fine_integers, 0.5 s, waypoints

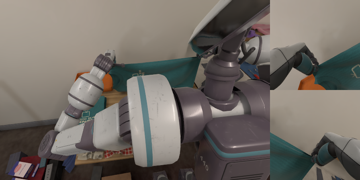R 657 -273 1112, 47 0 -88, 88 1 47, 0, tips 22 43 154, 30 63 155, 5 62 154. L 656 338 1111, 47 0 -88, -88 0 -47, 0, tips 22 -47 154, 30 -65 156, 4 -59 153. Base. Camera -175 224 1660, 71 -2 -71, -9 -99 -6
65732,-27326,111224,19365,19544,4856,0,2185,4341,15392,2977,6273,15496,545,6203,15416,65602,33842,111139,-19419,19501,-4873,0,2191,-4688,15356,3018,-6498,15555,379,-5882,15317,0,0,0

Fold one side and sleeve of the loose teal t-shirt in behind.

61199,-27276,106866,19354,19549,4824,0,2674,8539,13453,2812,3491,14103,691,4993,14724,61098,33815,106668,-19349,19570,-4864,0,2679,-8660,13454,2804,-3592,14142,671,-4821,14702,2,-45,-8
